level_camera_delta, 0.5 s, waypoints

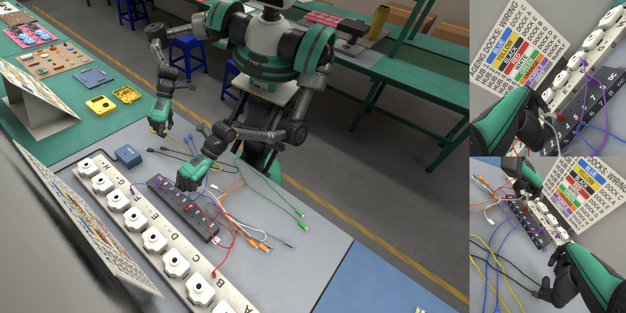R -221 676 715, 3 100 -3, -26 -2 -97, 12, tips 17 28 106, 18 66 107, 6 43 75, -10 40 66, -22 39 60. L -107 685 460, -7 95 -30, 78 24 57, 0, tips 16 -35 107, 19 -54 110, 7 -46 62, -10 -43 56, -22 -42 51. Base. Camera 796, 4 74 67, 100 -6 0

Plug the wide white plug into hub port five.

R493500503502500501501t500500500i500501500m500500500r500500500l500500500 L466543485512469490500t504479485i505522482m500501501r500500500l501501501 B500501500
